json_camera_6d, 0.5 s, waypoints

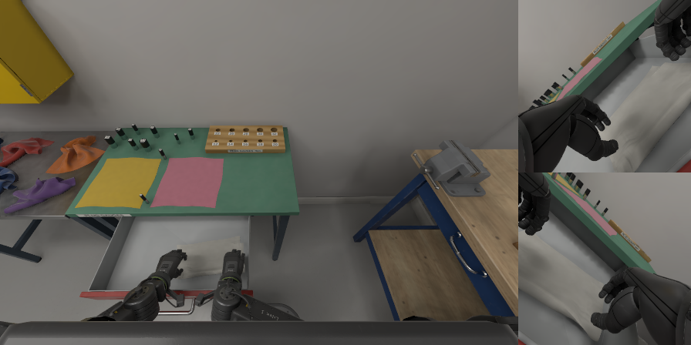R -94 316 679, 0 46 89, -1 -89 46, 24, tips 13 21 104, 18 58 105, 3 58 105, -11 58 102, -23 60 92. L -265 317 680, 1 46 89, -5 89 -46, 24, tips 13 -21 104, 18 -58 106, 3 -58 105, -11 -58 102, -23 -60 92. Base. Head 0 52. Camera 1497, 0 -62 -79
{"right": {"position": [-0.094, 0.316, 0.679], "rotation": [-1.000, 0.006, -0.008, -0.009, -0.890, 0.457], "gripper": 0.024, "thumb": [0.013, 0.021, 0.104], "index": [0.018, 0.058, 0.105], "middle": [0.003, 0.058, 0.105], "ring": [-0.011, 0.058, 0.102], "little": [-0.023, 0.060, 0.092]}, "left": {"position": [-0.265, 0.317, 0.680], "rotation": [0.999, 0.038, -0.027, -0.046, 0.887, -0.460], "gripper": 0.024, "thumb": [0.013, -0.021, 0.104], "index": [0.018, -0.058, 0.106], "middle": [0.003, -0.058, 0.105], "ring": [-0.011, -0.058, 0.102], "little": [-0.023, -0.060, 0.092]}, "base": [0.000, 0.000, 0.000], "head": [0.000, 0.908]}

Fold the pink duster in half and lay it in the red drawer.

{"right": {"position": [-0.055, 0.221, 0.639], "rotation": [-1.000, 0.008, -0.009, -0.011, -0.911, 0.411], "gripper": 0.053, "thumb": [0.013, 0.007, 0.104], "index": [0.018, 0.072, 0.105], "middle": [0.003, 0.072, 0.105], "ring": [-0.011, 0.072, 0.102], "little": [-0.023, 0.074, 0.092]}, "left": {"position": [-0.229, 0.222, 0.638], "rotation": [1.000, -0.006, 0.005, 0.008, 0.913, -0.407], "gripper": 0.053, "thumb": [0.013, -0.006, 0.104], "index": [0.018, -0.072, 0.106], "middle": [0.003, -0.072, 0.105], "ring": [-0.011, -0.073, 0.102], "little": [-0.024, -0.076, 0.091]}, "base": [0.000, 0.000, 0.000], "head": [-0.002, 0.908]}
